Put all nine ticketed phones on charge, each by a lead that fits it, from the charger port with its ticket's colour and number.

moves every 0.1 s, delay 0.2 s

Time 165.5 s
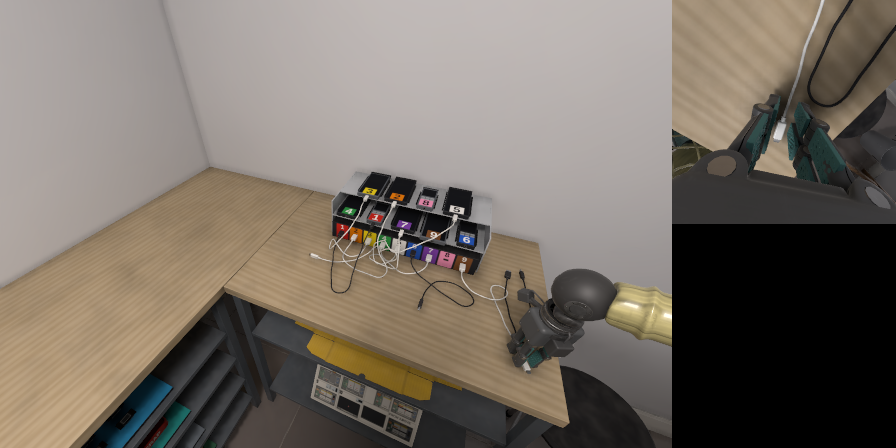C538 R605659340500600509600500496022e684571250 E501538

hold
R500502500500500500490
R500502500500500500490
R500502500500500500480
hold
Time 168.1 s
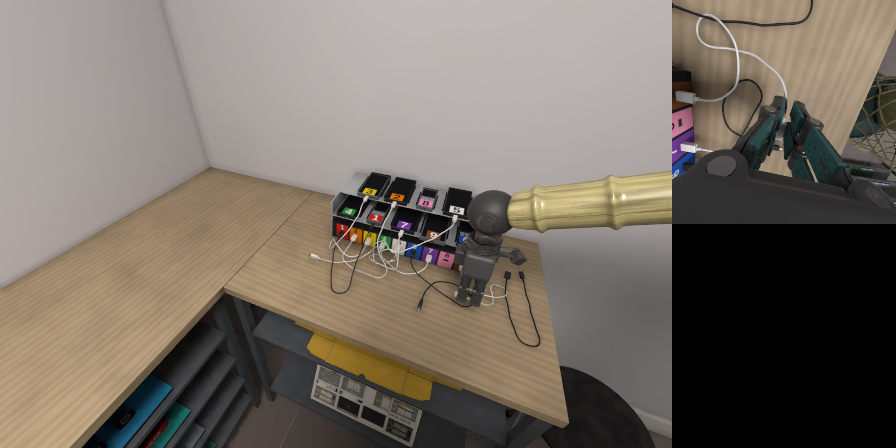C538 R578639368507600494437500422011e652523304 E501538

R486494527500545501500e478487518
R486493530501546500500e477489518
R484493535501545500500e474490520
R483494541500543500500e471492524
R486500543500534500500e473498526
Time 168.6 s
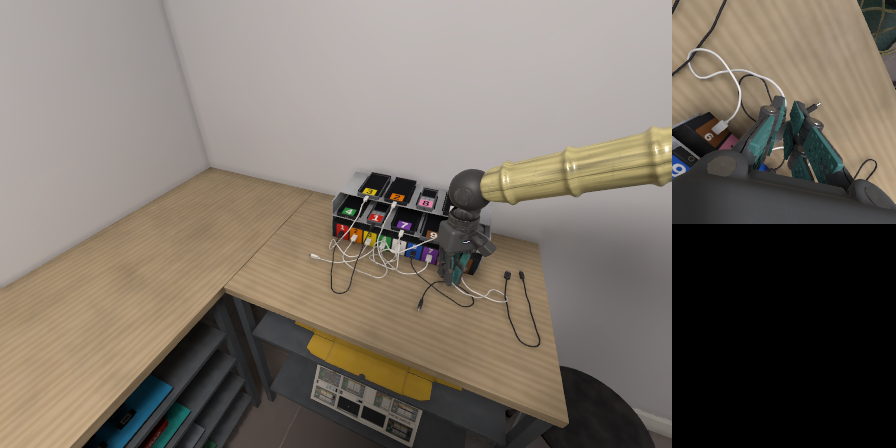C538 R571637382501600491401500488011e641517313 E501538

R491507541501522500500e477505525
R500508533501511500500e487509518
R506505523
R505502511
R502500503
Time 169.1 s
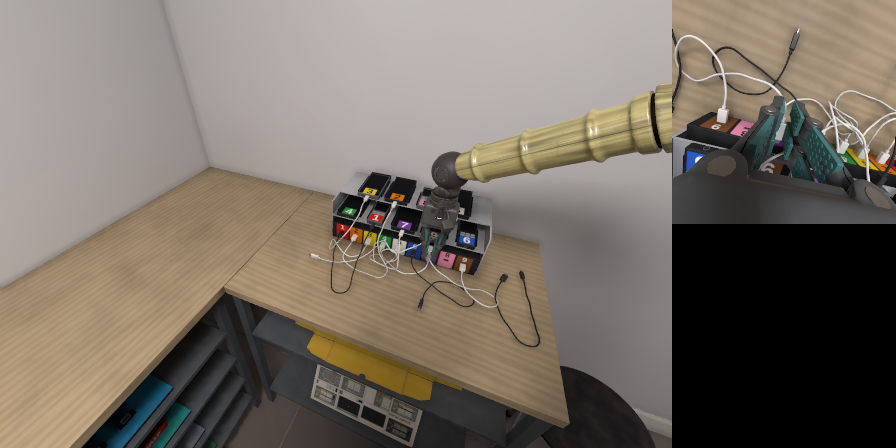C538 R566638403497600491409501541011e628517326 E501538

hold
hold
hold
hold
R500499501
R501499503
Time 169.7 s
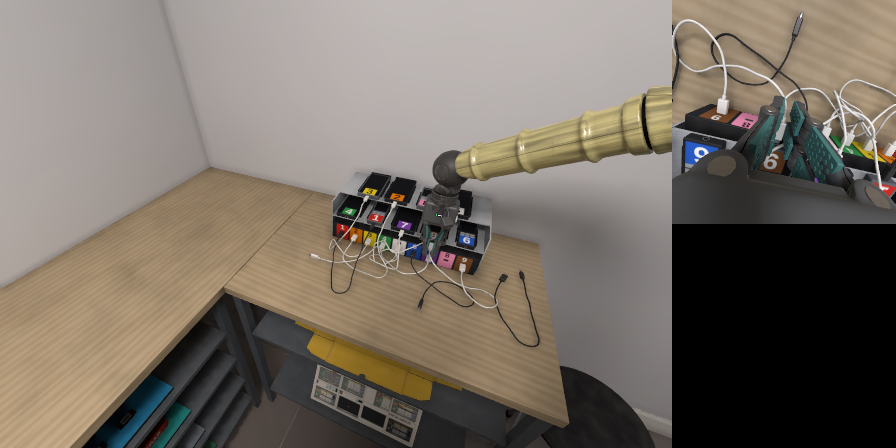C538 R568638406497600492409500541011e628519327 E501538

R501500504
R502500506
R503499508
R504499510
R504500510
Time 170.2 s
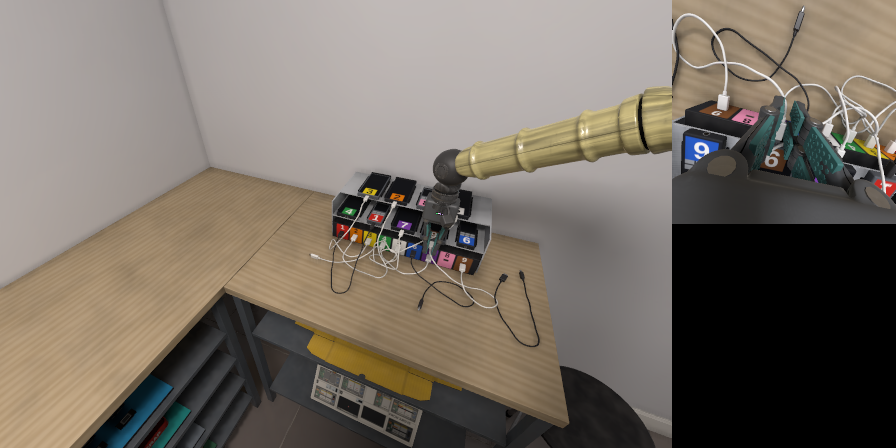C538 R569638409497600492409500541011e627519328 E501538

R502499506
R501499502501500500500
hold
hold
R502499504
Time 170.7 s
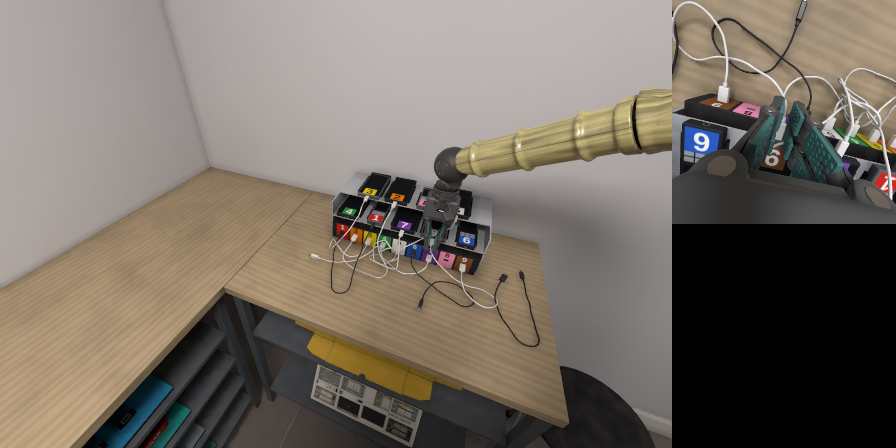C538 R570638411496600492409500541011e627521329 E501538

R503499506
R503499507
R503499506
R503499505
hold
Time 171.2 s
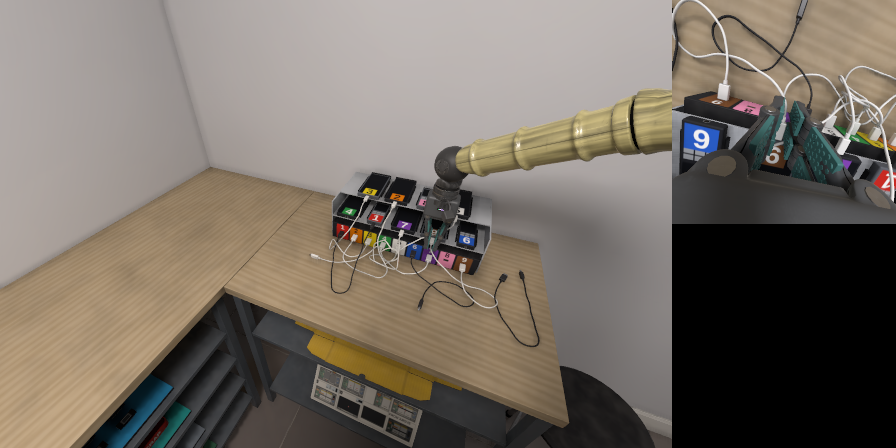C538 R570638413496600491409500541011e627521330 E501538

R501499502
R500499499e502499497
R500499498
hold
hold
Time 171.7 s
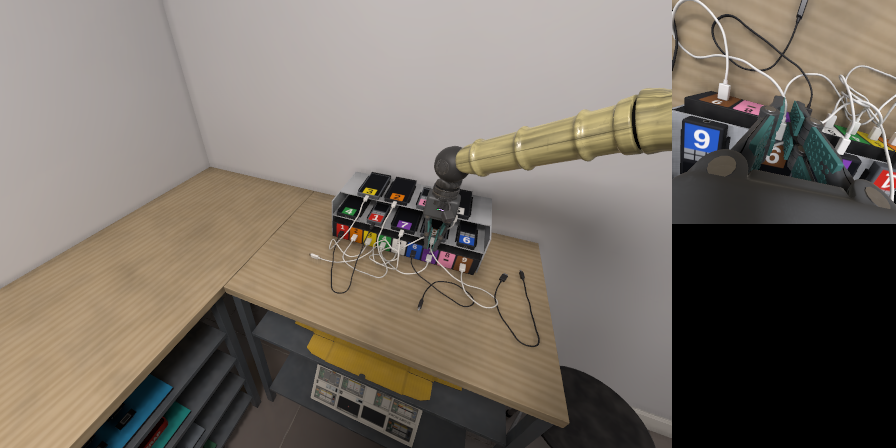C538 R570638412496600492409500541011e627521329 E501538

hold
R499500499500500500515
hold
hold
hold
R500497500
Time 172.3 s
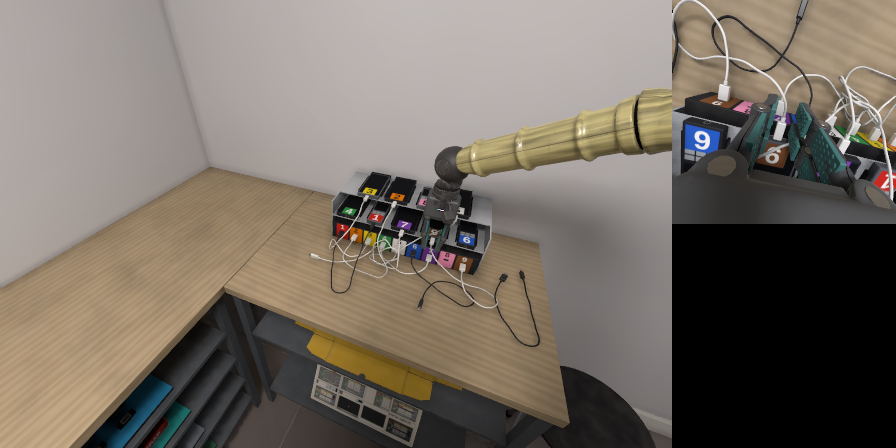C538 R570638412496600492409500541026e627521329 E501538

R498484496
R499470492
R509459490500501500500e511483479
R522458489500503500500e519486473
R537469489500505500500e525492470
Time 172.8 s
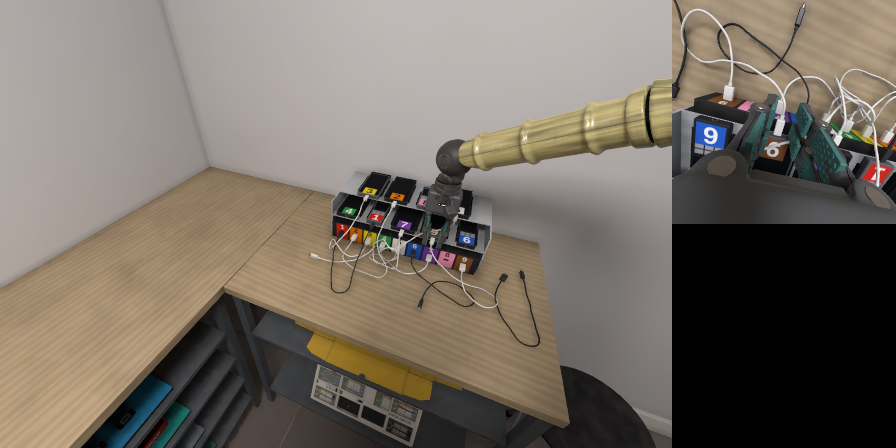C538 R570629410496600492409500541026e630515323 E501538

R548484488499507500500e529499469
R553493487499508500500e529503470
R553498487499508499500e528506471
R553500487500508499500e527508472
R552504487500508499500e525509473
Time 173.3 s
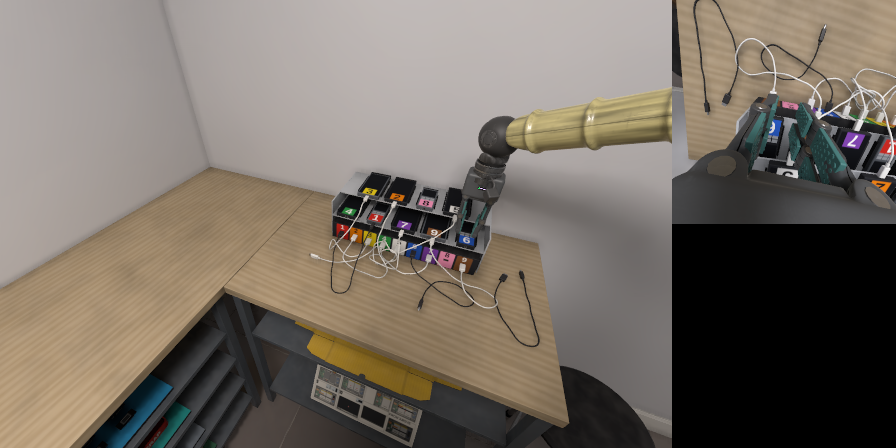C538 R590618404495600493413499550026e642514309 E501538

R549514488500509499500e522512478
R542527490500509500500e518515486
R527541494499508500500e511517499
R512550497499507499500e504518511
R502551500500505499500e500517516
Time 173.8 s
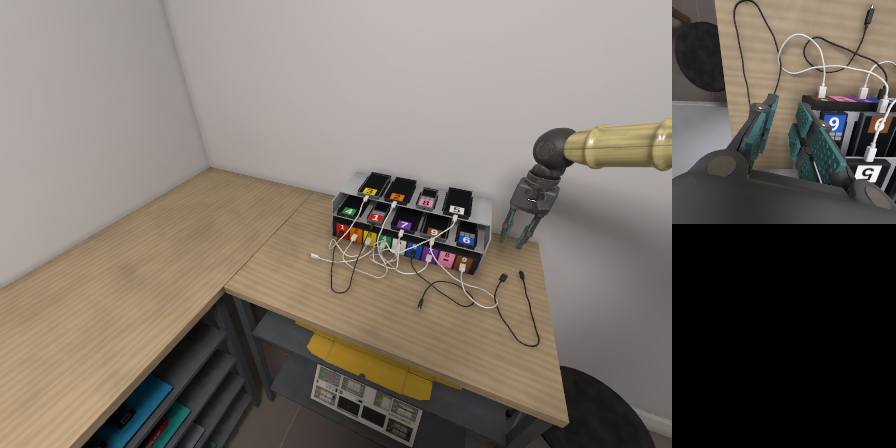C538 R619626397494600494424499564026e656522296 E501538

R499545500e499515515
R499535499e499513513
R499525499e499510509
R499514500
hold
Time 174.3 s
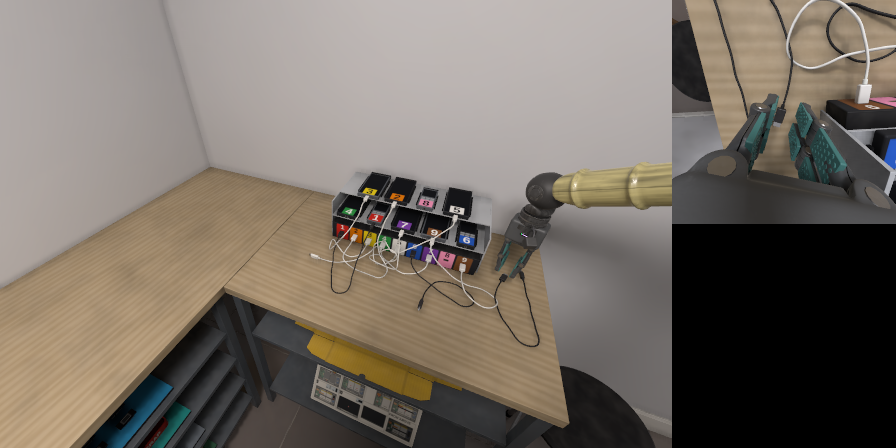C538 R620650396494600493427500569026e656530304 E501538

hold
R500498500500501500500
R500499500
R499501500
R498507498
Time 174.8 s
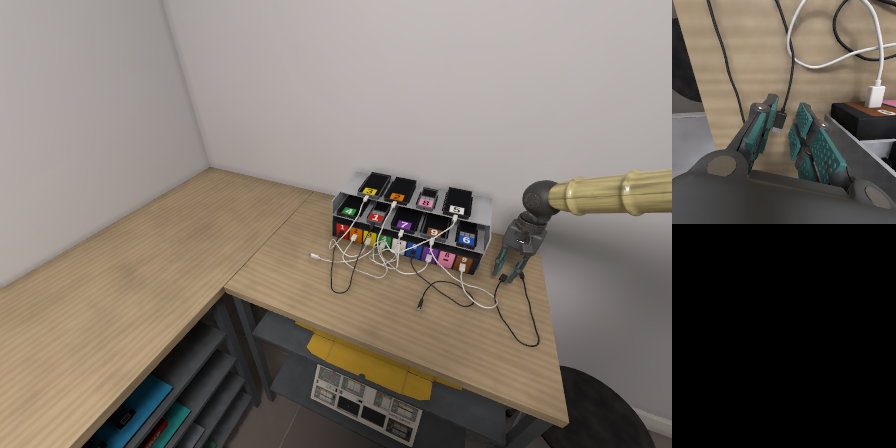C538 R621652396494600493428500569026e656530304 E501538

R498512497
R499514497
R499512499
R499507500
R499504500
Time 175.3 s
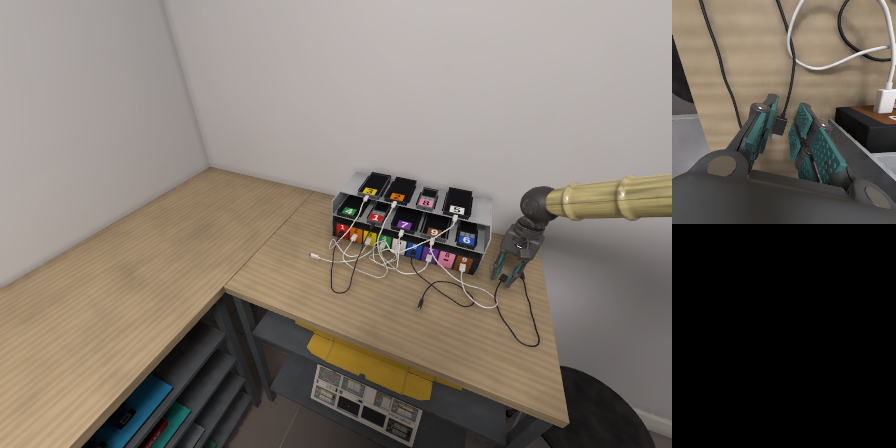C538 R620658395494600493428500569026e655532306 E501538

hold
hold
R499502499500500500474
hold
hold
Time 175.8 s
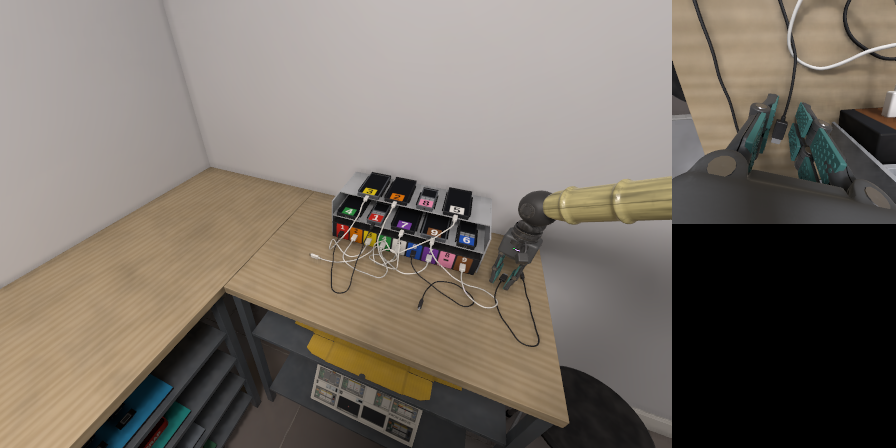C538 R620659396494600494428500569026e655532307 E501538

hold
R500501500
hold
R499493500e504502496
R499479499
R496467491500499500500
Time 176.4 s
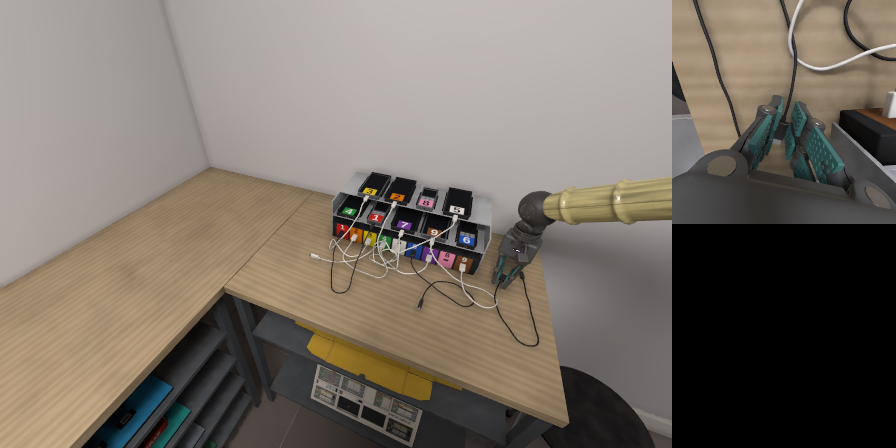C538 R620659395494600494428500569015e656532306 E501538

R490461477500498500500
R481464470500495499500e507481471
R470472471500492499500e503484480
R460482483500491499500e493484497
R452489499500490499500e481484517
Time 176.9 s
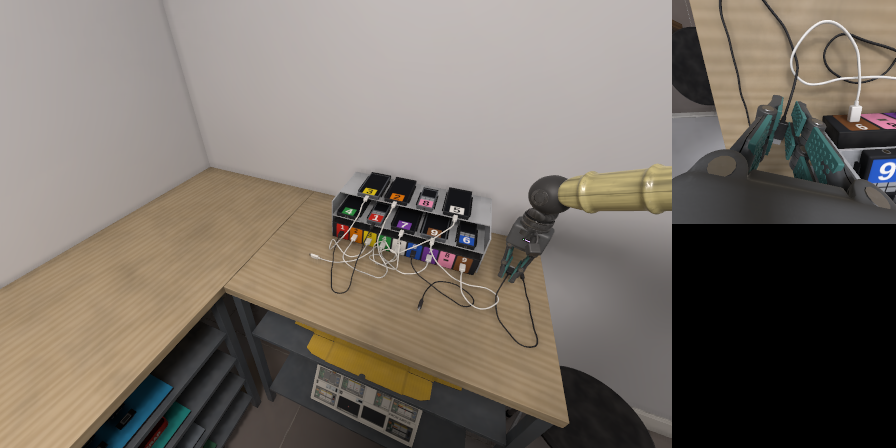C538 R616643388495600495425500567015e658525296 E501538

R448496511500489499500e474488531
R448500517501489500500e471492536
R451505519501490500500e471496536
R453512519502491500500e470501537
R464522517502493501500
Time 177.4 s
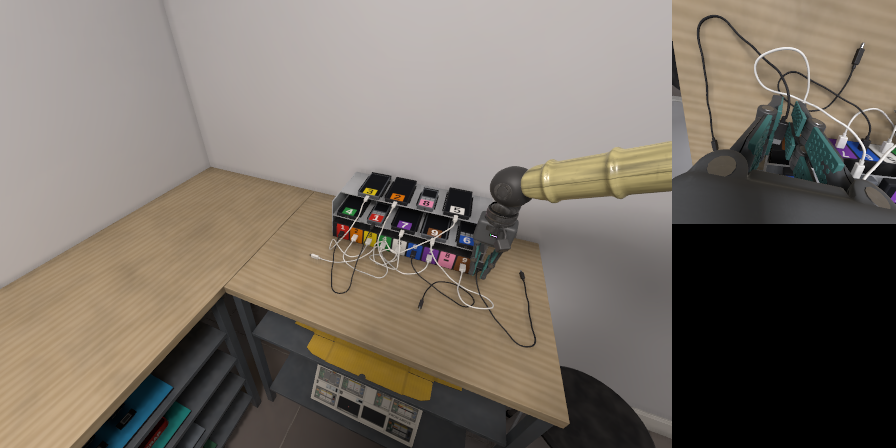C538 R591638387498600495414501551015e648517305 E501538

R483532513501495501500
R499530512
R507519516e499515512
R506507514
R503502507
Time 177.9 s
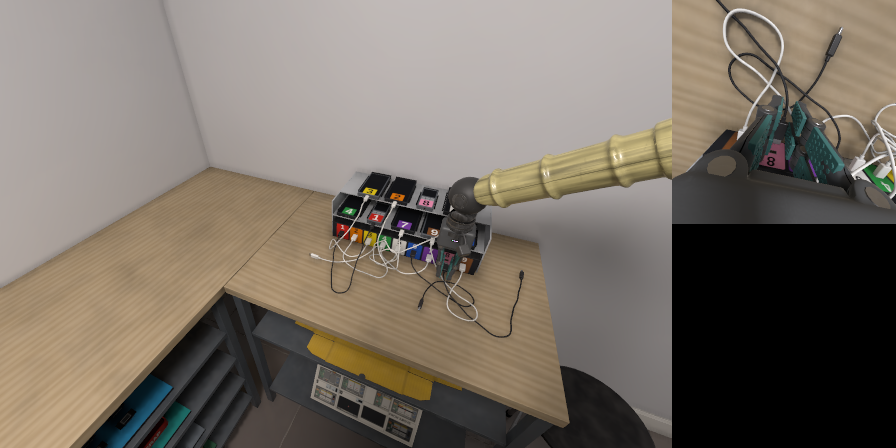C538 R577651397498600496409500541015e636523323 E501538

hold
hold
R500499501
R500499502
R500499503
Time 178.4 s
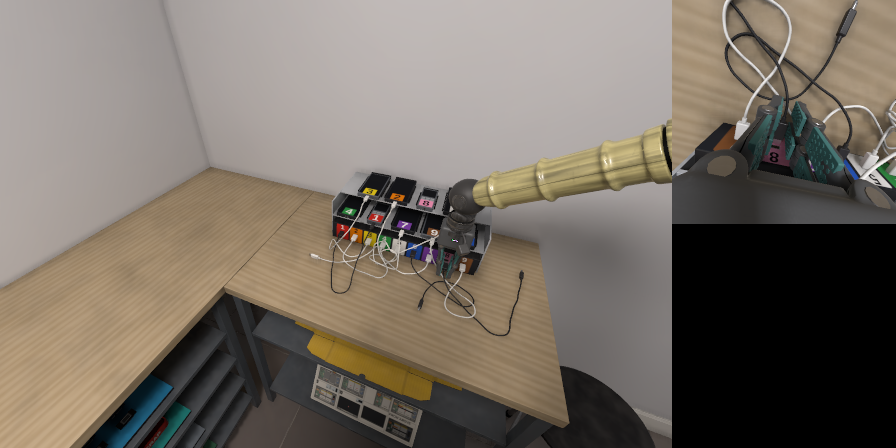C538 R579652400498600496409500541015e636524323 E501538

R501500504
R502500505
R502500505
R501499504
hold
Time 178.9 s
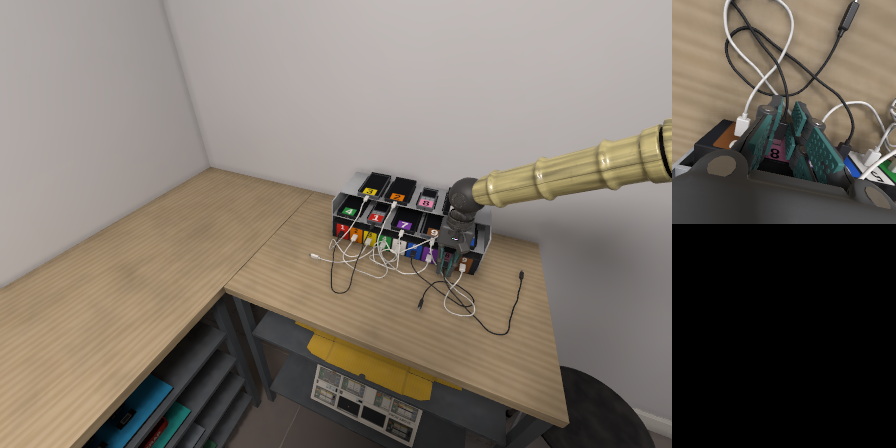C538 R580652402498600496409500541015e636525324 E501538

hold
R502499505
R503499507
R503499508
R503499507
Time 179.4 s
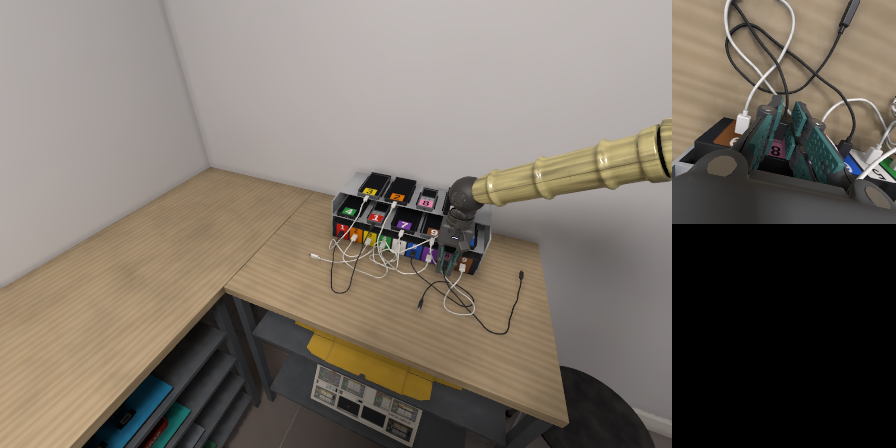C538 R580652403498600495409500541015e636525325 E501538

R502499506
hold
R501500502
R499500499
hold
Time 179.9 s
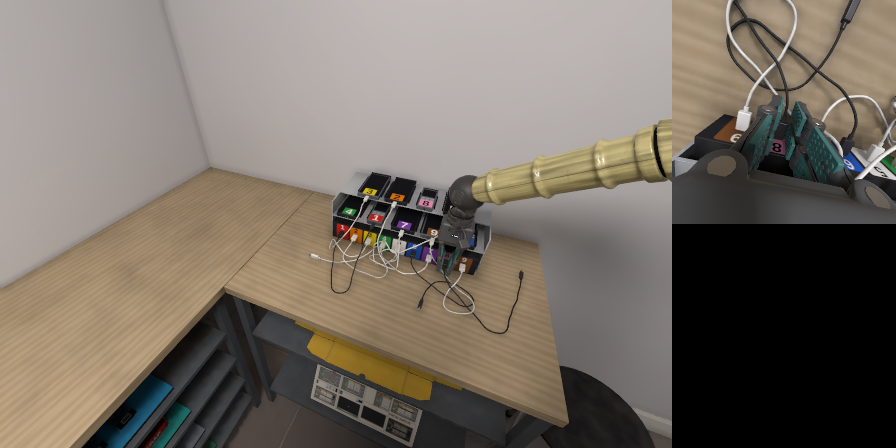C538 R580652404498600495409500541015e635525325 E501538

R499499499
hold
hold
R499499499500500500510
R499499499500500500505
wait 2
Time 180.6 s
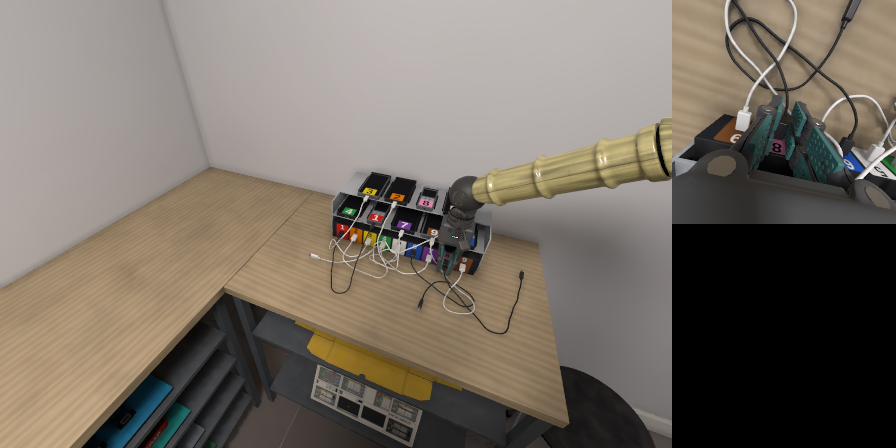C538 R580652403498600496409500541021e635525325 E501538

hold
hold
hold
hold
R498491498e504498495
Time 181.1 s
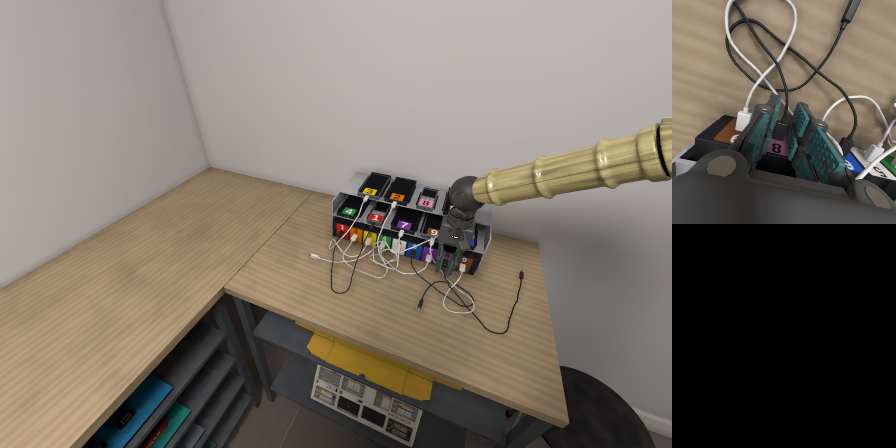C538 R580652403498600496409500541020e635525325 E501538

R497475493500499500500e506489487
R495462488500489500500e508484481
R492458482500473500500e511487479
R491466481499461500500e513494482
R493477483499456499500e513501487
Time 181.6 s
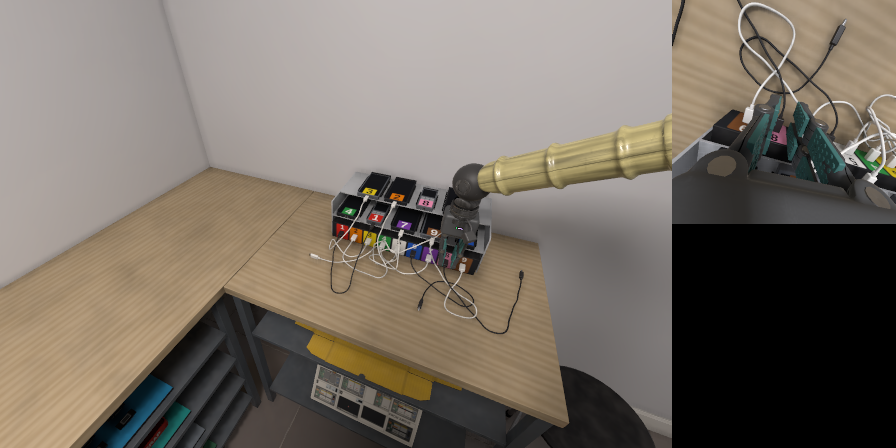C538 R578641400498600496404500529020e637521320 E501538

R494486485499454499500e511505492
R493490485499453500500e508505494
R491493486499453500500e507505496
R489495486499453499500e506506498
R489497487499453499500e504506499
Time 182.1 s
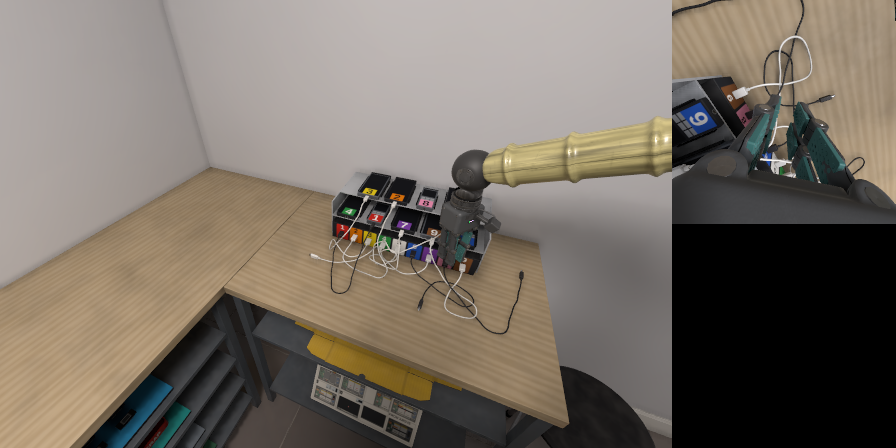C538 R574630390503600496420500441020e645521312 E501538

R488499487499454499500e504506499
R487501487499454499500e503506501
R486502488500454499500e503506501
R485505489500453500500e503507502
R484507490500453500500e502508504
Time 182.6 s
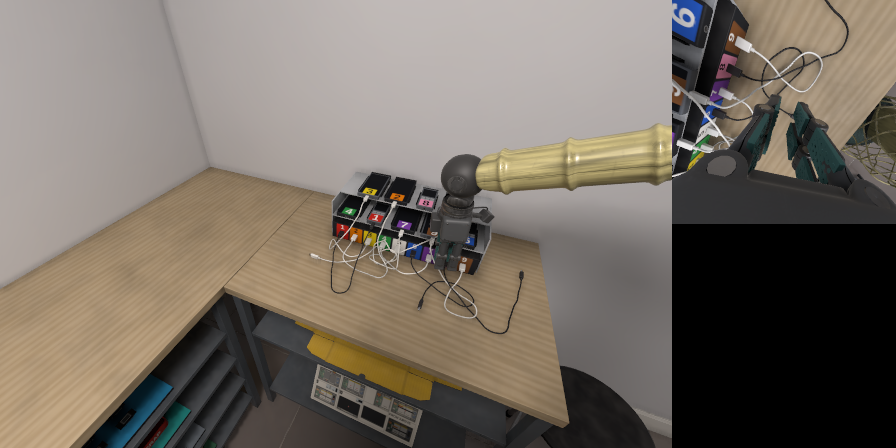C538 R568630383508600500494500400020e647524312 E501538

R485512492500454499500e501510506
R487519494500454499500e501513508
R490526498500455500500e501516509
R493534501501459500500e501519511
R496537502501470500500e500520512
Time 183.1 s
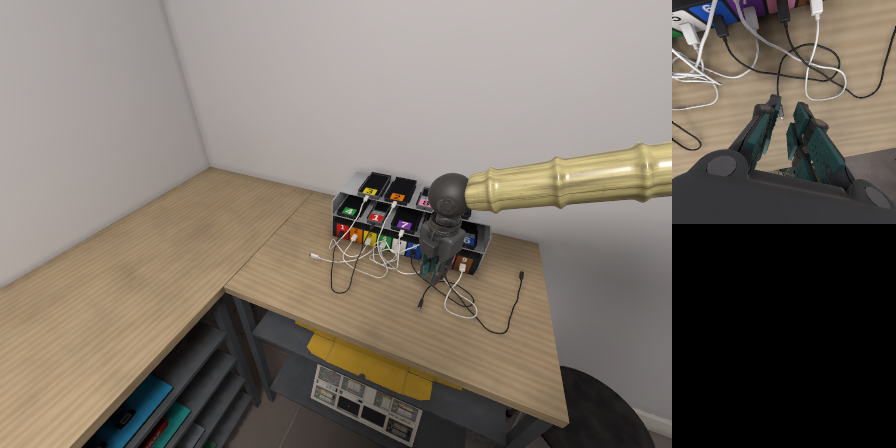C538 R560638379506600506573500432020e647530316 E501538

R498532501500485500500e498516511
R499521500
R499509499
hold
hold
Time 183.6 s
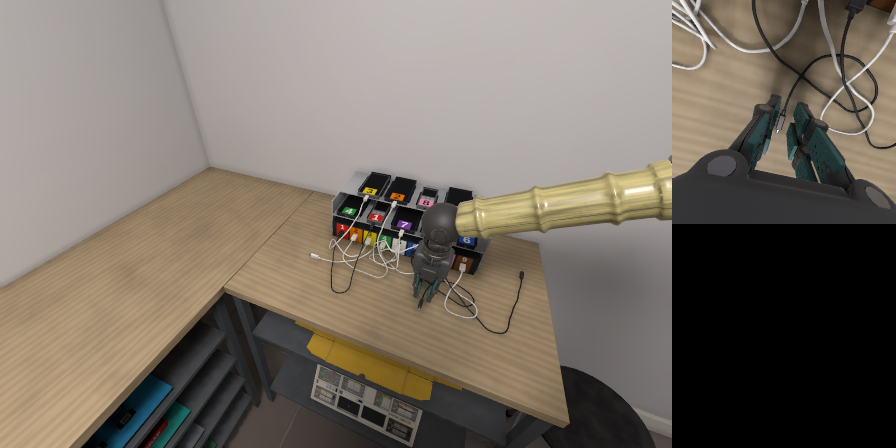C538 R559652380504600507589500455020e646537321 E501538

hold
R501507501
R501513501
R501515500
R500512500
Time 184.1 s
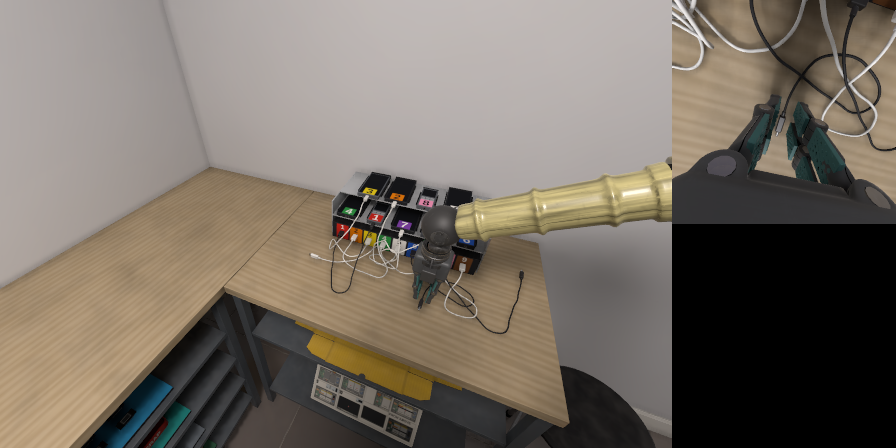C538 R560655380504600507589500455020e646538322 E501538

R500508499
R500505499
hold
hold
R499502500500500500490
R499502500500500500490
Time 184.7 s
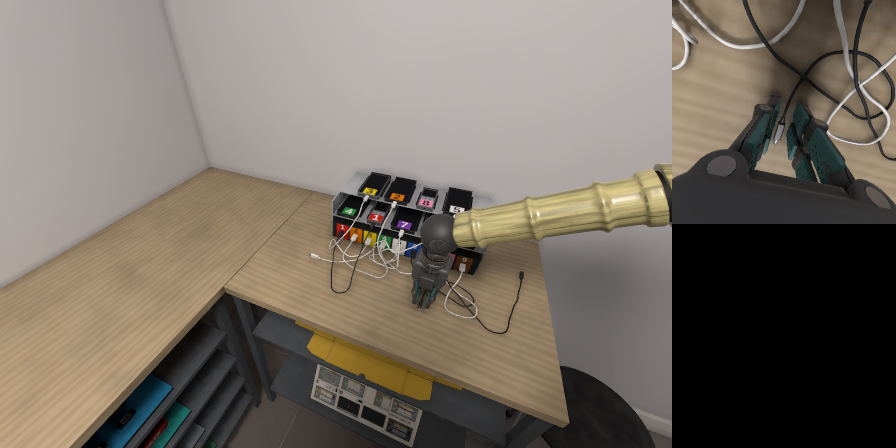C538 R560659380504600508589500455020e645539323 E501538

R499502500501500500484
Re502504500
hold
hold
R500492500500501500500
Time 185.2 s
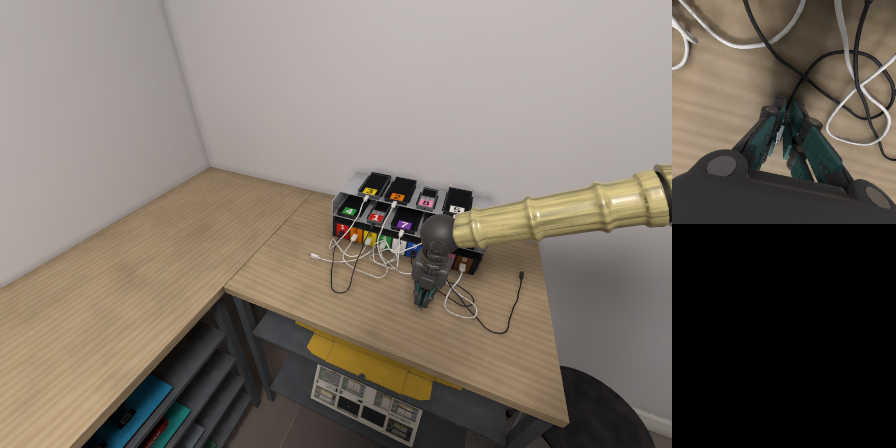C538 R560659380504600508589500455009e645540323 E501538

R501476500
R505464501500511500500e507485485
R513461504500528500500e508485483
R517468505500541500500e505485485
R516477504499545500500e502487490
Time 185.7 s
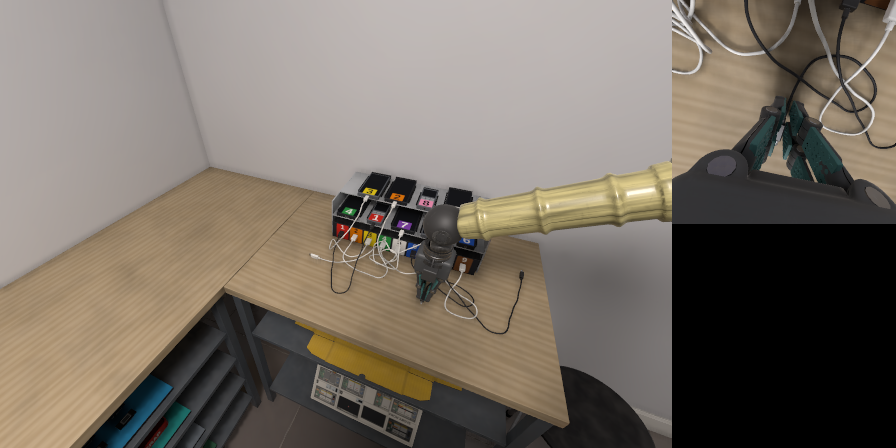C538 R562648381505600508582500443009e648535317 E501538

R514483502499546500500e500489493
R514485502500546500500e500489493
R514488502500546499500e500491494
R513489503500546499500e499492495
R513492503500546500500e499492495
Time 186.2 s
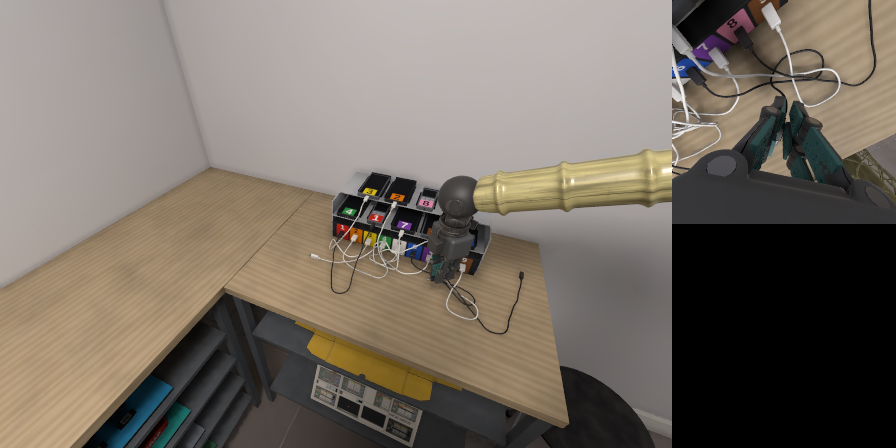C538 R570637382508600501512501401009e649529312 E501538

R513493504500546500500e499492495
R512494504499546500500e499494496
R511496506499546500500e500494496
R511498507500546500500e499494497
R510499507500546500500e499494497
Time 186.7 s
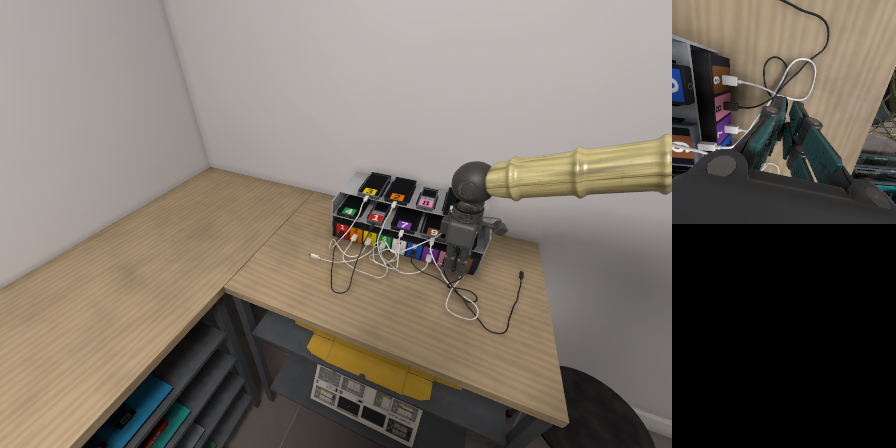C538 R577633384506600494431500428009e649525309 E501538

R510500508500547499500e499495498
R511500511500547499500e498495499
R512505513500544500500e498496500
R514512516501540500500e497500504
R515514520501529500500
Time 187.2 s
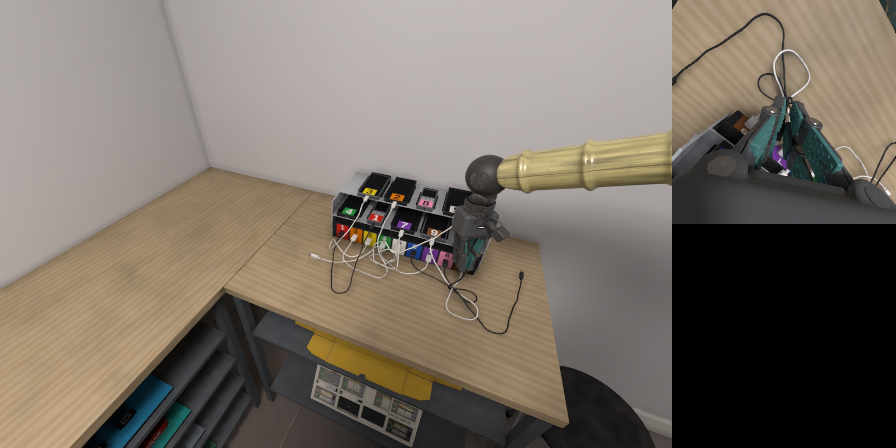C538 R583633388500600491400500498009e648523309 E501538

R513510522500514500500
R508504518500504500500
R502501508
hold
hold
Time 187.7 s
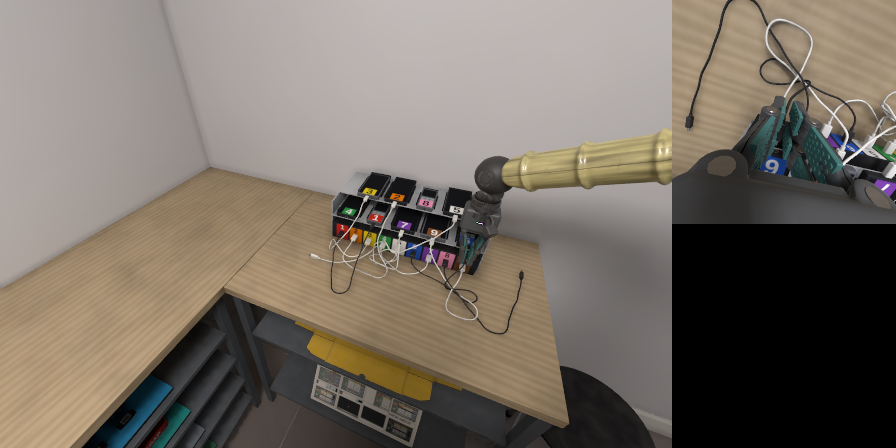C538 R590639398496600491409500541009e646524312 E501538

hold
hold
R499499502
R499499504
R500500505
R501500505
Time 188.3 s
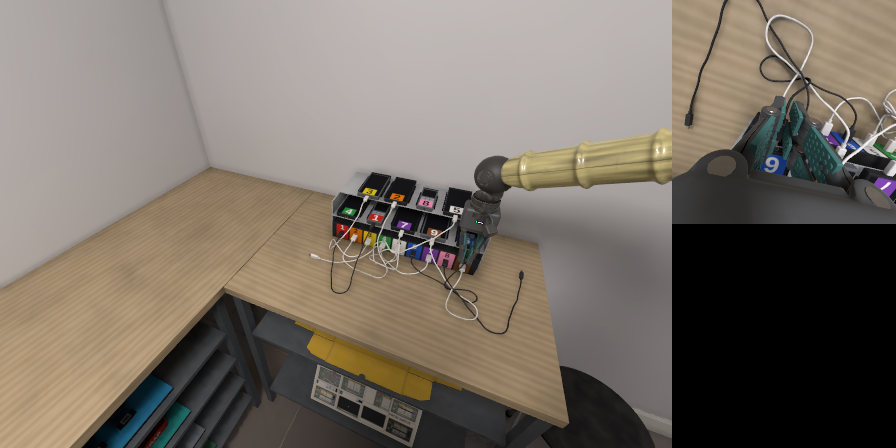C538 R590638400496600492409500541009e645524314 E501538

R502499505
R502499505
hold
hold
hold
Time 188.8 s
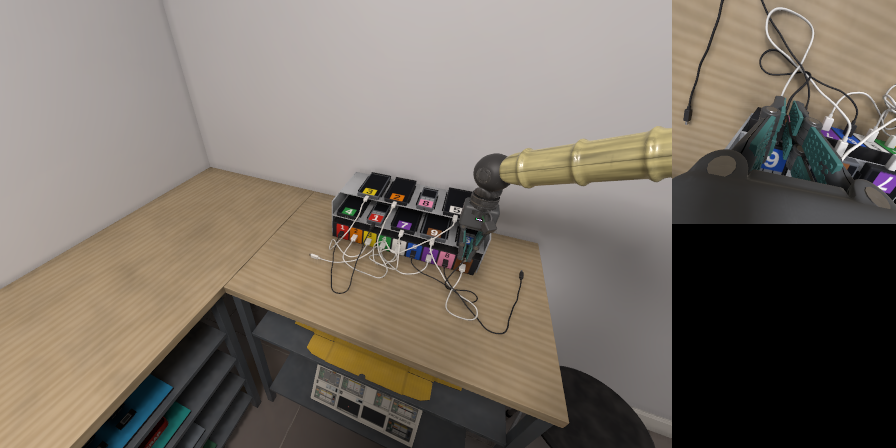C538 R590638402496600491409500541009e645525315 E501538

R501500505
R503500507e500503502
R503499508e501504501
R503499507
hold
hold
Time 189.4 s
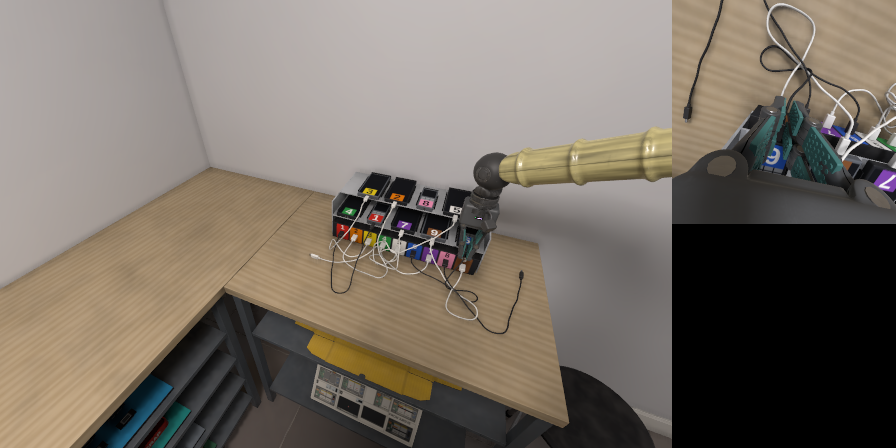C538 R591638403496599491409500541009e645526316 E501538

R501500503
R500499500
R499499499
hold
hold
